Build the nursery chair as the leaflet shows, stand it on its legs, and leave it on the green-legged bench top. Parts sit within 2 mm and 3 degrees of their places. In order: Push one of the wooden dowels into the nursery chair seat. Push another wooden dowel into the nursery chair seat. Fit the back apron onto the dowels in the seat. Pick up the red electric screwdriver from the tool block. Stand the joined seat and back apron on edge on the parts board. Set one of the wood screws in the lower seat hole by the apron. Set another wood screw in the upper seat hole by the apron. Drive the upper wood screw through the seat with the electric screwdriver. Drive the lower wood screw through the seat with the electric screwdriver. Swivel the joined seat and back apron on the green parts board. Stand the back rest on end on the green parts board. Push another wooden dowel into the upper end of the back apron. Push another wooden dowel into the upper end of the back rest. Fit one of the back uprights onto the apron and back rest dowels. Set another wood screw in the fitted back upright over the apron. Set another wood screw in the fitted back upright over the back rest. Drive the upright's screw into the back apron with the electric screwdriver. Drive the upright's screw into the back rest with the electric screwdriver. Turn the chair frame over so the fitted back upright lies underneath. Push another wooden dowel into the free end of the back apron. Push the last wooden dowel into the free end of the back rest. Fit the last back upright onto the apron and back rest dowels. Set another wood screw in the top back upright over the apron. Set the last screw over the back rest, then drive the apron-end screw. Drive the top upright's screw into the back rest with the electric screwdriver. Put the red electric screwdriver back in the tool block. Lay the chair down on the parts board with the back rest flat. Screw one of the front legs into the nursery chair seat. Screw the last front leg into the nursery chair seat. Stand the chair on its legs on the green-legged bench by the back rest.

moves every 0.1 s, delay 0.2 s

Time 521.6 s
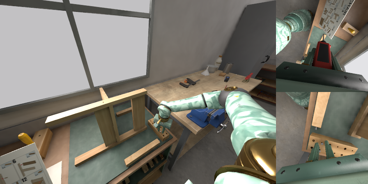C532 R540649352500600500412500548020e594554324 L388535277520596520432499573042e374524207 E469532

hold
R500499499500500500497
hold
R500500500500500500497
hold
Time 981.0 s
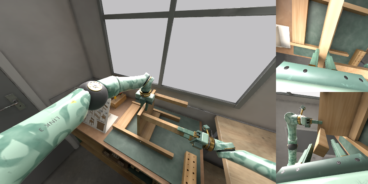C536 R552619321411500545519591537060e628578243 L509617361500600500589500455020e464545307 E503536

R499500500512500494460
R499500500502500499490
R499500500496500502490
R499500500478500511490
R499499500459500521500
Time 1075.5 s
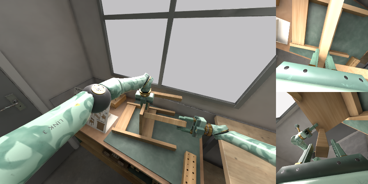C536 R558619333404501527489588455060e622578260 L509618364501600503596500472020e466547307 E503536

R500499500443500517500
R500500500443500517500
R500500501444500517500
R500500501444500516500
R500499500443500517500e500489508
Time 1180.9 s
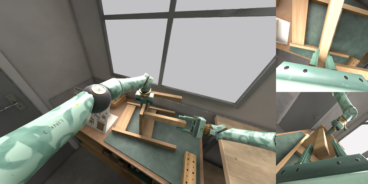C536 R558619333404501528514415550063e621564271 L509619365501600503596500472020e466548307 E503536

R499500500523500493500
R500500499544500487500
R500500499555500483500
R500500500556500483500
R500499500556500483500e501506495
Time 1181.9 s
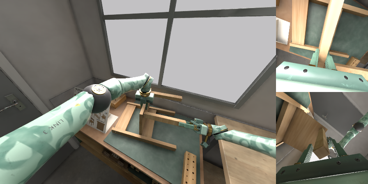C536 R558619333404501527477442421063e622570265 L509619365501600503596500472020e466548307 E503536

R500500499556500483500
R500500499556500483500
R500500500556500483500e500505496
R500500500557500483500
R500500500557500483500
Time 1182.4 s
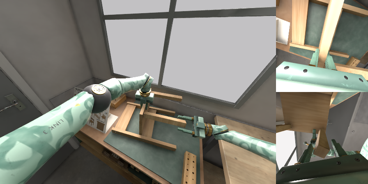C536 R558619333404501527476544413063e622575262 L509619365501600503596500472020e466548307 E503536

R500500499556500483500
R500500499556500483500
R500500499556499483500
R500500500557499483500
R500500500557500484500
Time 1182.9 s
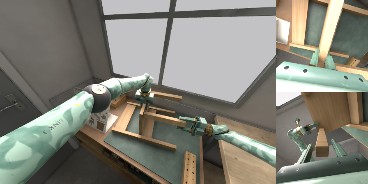C536 R558619333404502527500600495063e622579259 L509618365501600503596500472020e466547307 E503536

R499500500557500484500e497507495
R499499499553500484460
R500499500534500490460
R500500500513500496460
R500498500502500500490
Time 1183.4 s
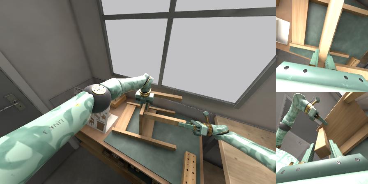C536 R558619333404502527524556579034e621583256 L509619365501600503596500472020e466548307 E503536

R500498499500500500490
R500499499499500501490
hold
hold
R500498499500500500500
hold
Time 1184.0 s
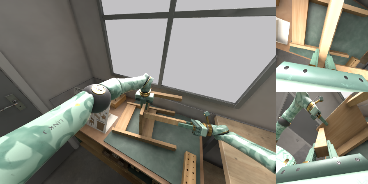C536 R558620333404502527524552582032e620584256 L509619364501600503596500472020e466548307 E503536

hold
R500499499477500507500
R500499499454500514500
R500498500444500517500
R500499500443501517500
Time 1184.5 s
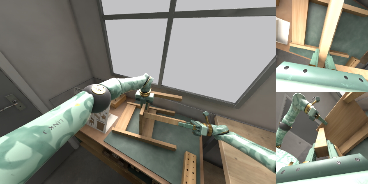C536 R558619333404501527520569569032e620583256 L509619364501600503596500472020e466548307 E503536

R500499500443501516500e504489506
R500499500443501516500
R500499500443500516500
R500500500443500516500
R500500500443500516500
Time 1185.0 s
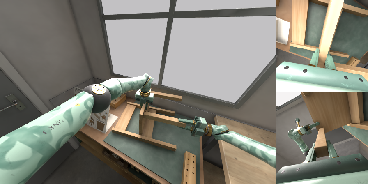C536 R558619333404500526493596474032e622579259 L509619365501600503596500472020e466548307 E503536

R500500500443500516500e502489507
R500500500443500515500
R500500500443500515500
R500501499443500516500
R500500499443499516500
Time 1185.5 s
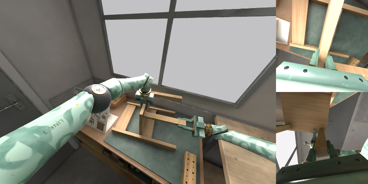C536 R558619333404500527474523406032e622575262 L509619365501600503596500472020e466548307 E503536

R500500499443499516500
R500500499443499516500e500489509
R500500499443499516500
R500500499443499516500
R499500498444499517500
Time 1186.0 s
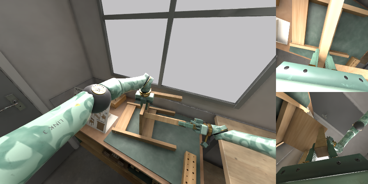C536 R558619334404500528481425436032e622571265 L509619364501600503596500472020e466548307 E503536

R499499498444499517500
R499499498443499517500e498489510
R499499499447499516530
R500498499466499511500
hold
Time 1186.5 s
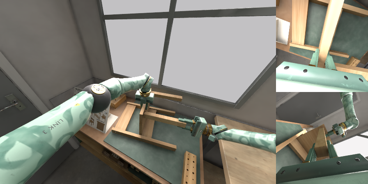C536 R558619333404501528508406532032e622566269 L509618364501600503596500472020e466547307 E503536

hold
R499500500504500499500
R499500499523500493500
R500500499543500487500
R500499499554500483500
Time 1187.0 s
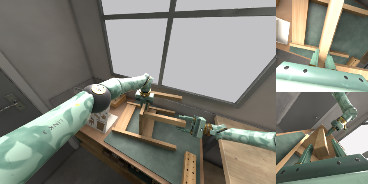C536 R558619333404500527513412546062e621564271 L509618364501600503596500472020e466547307 E503536

R500500500556500483500
R500500500557500483500
R500500500557500483500e500506495
R500499499557500483500
R500499499557500483500
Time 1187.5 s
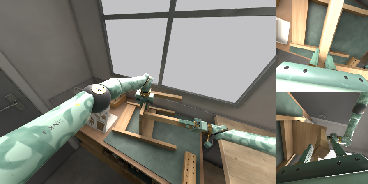C536 R558619333404500527486414452062e622569267 L509618364501600503596500472020e466547307 E503536

R501500499556500483500
R500500500556500483500
R500500500556500483500
R500500500557500483500
R500500499557500483500
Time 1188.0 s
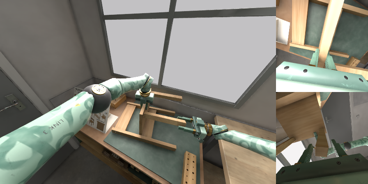C536 R558619333404500526474503404062e622573263 L509619365501600503596500472020e466548307 E503536

R500500499556500483500e500506495
R500500500556500483500
R500500500557500483500
R499500499557500483500
R500500499557500484500
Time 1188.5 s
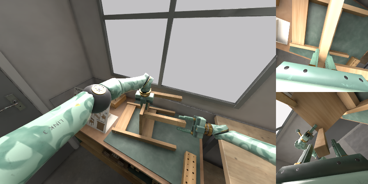C536 R558619333404501526489589456062e622577260 L509619365501600503596500472020e466548307 E503536

R500500500556500484500
R500500500556500483500e498506496
R499499500556500483500
R499499500553499484460
R499500499534499490460
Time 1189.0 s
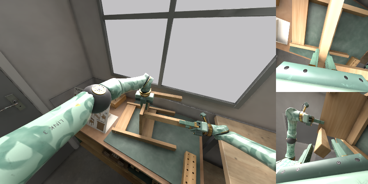C536 R558619333404502527517583554062e621582257 L509619365501600503596500472020e466548307 E503536

R500500499514500496460
R500499499502500500490
R500499499499500501490
R500499499499500501490
hold
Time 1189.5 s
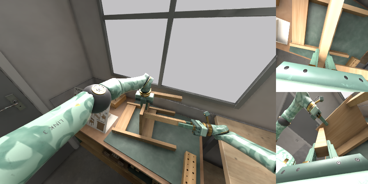C536 R558620333404502527524551582032e620584255 L509619364501600503596500472020e466548307 E503536

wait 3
R500498499477500507500
R500498499454501514500
R500499499443501517500
R500499500442501517500e504489506
R500499500442501517500
R500499500441501517500
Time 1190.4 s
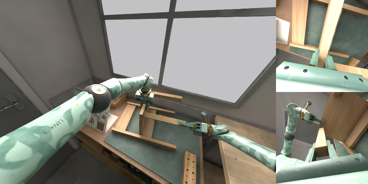C536 R558620333404501526514588546032e621582257 L509619364501600503596500472020e466548307 E503536

R500499500442501516500
R500499500443500516500
R500500500443500516500
R500500500443500516500e503488507
R500500500443500515500
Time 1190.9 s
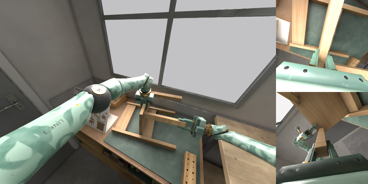C536 R558619333404500526485583446032e622578260 L509619365501600503596500472020e466548307 E503536

R500500500443500515500
R500500499443500516500
R500500499443499516500
R500500499443499516500
R500500499443499516500
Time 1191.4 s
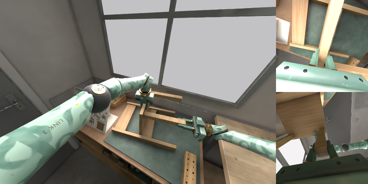C536 R558619333404499527473491404032e622573263 L509618364501600503596500472020e466547307 E503536

R500500499443499516500e499488509
R500499499443499516500
R500499499443499517500
R500499499444499517500
R500499499444499517500
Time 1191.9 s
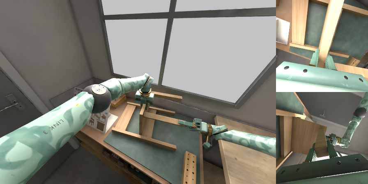C536 R558619334404500528489408462032e622569267 L509619364501600503596500472020e466548306 E503536

R500499499447499516530
R500498499466499511500
hold
hold
R499500499504500499500
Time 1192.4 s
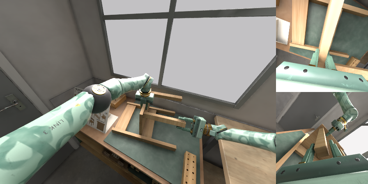C536 R558619334404501528513414549061e621565270 L509619365501600503596500472020e466548307 E503536

R499500499522500493500e501501499
R500500499543500486500
R500499500555500483500
R500500500557500483500
R500500500557500483500
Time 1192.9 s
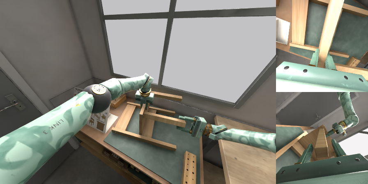C536 R558619333404501527505402522062e622566269 L509619365501600503596500472020e466548307 E503536

R500500500556500483500
R500499499556500483500
R501500499556500483500
R500500499557500483500e500506496
R500500500557500483500
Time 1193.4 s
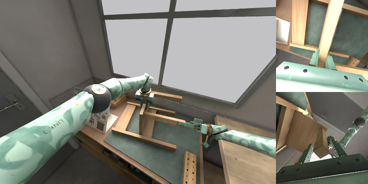C536 R557619333404500527479434428062e622571265 L509619365501600503596500472020e466548307 E503536

R499499500556500483500
R500500500556500483500
R500500500557500483500
R500500500557500483500
R500500499557500483500
